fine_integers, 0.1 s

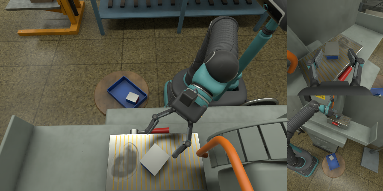R 401 605 1062, 62 67 -41, 73 -68 0, 74. Camera 440 701 1485, 1 -48 -88, -100 1 -2
40124,60499,106250,-21388,-9289,-13752,7371

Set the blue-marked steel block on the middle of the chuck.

41056,55814,108427,-21602,-8807,-14055,7372
